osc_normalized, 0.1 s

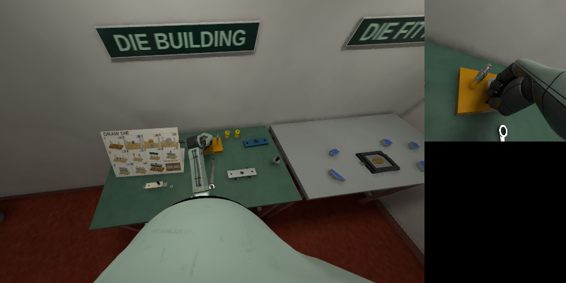R 665 -12 69, 6 -2 -100, 87 -49 6, 0, tips 19 48 147, 32 67 150, 7 64 148, -14 51 68. Base. Head -6 52. Camera 105 -8 846, 61 -6 -79, -10 -99 0

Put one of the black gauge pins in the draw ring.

[0.000, 0.003, -0.011, 0.000, 0.000, 0.000, 1.00, 0.000, 0.000, 0.000, 0.000, 0.000, 0.000, 0.000, 0.000, 0.000, 0.000, 0.000, 0.000, 0.000, 0.000, 0.000, 0.000, 0.000]
